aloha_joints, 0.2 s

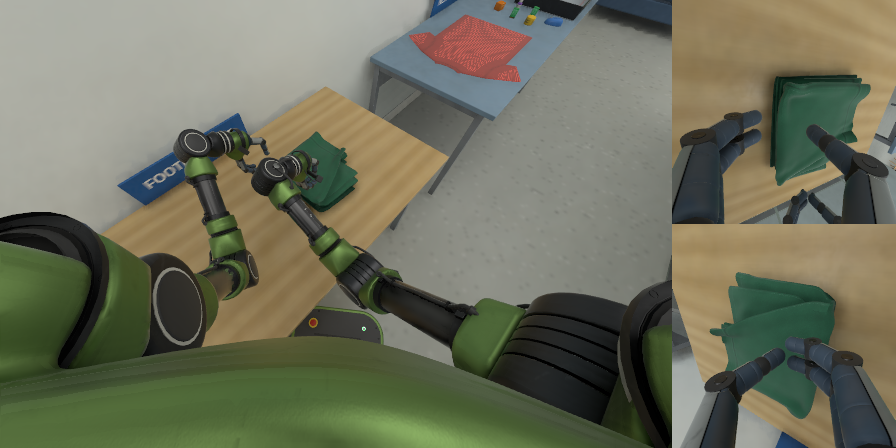R joints -51 31 82 -63 -88 -117, 578 141 155, 39 -20 -90, -81 39 -44, 0, tips 0 -7 142, 12 10 144, -12 10 144. L joints 26 18 106 54 -84 131, 622 335 170, 35 -24 -91, 72 -55 42, 49, tips 0 33 145, 12 -32 147, -12 -32 146. Torso joints 568. Base. Camera 96 9 773, 45 5 -89, 11 -99 0
[0.463, 0.317, 1.843, 0.946, -1.458, 2.279, 0.39, 0.000, 0.033, 0.145, 0.012, -0.032, 0.147, -0.012, -0.032, 0.146, -0.889, 0.543, 1.424, -1.100, -1.537, -2.034, 0.00, 0.000, -0.007, 0.142, 0.012, 0.010, 0.144, -0.012, 0.010, 0.144, 0.568, 0.000, 0.000, 0.000]

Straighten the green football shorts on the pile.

[0.482, 0.326, 1.889, 0.926, -1.532, 2.319, 0.39, 0.000, 0.033, 0.145, 0.012, -0.033, 0.146, -0.012, -0.032, 0.146, -0.789, 0.548, 1.430, -0.970, -1.372, -2.152, 0.00, 0.000, -0.008, 0.142, 0.012, 0.010, 0.145, -0.012, 0.011, 0.145, 0.568, 0.000, 0.000, 0.000]
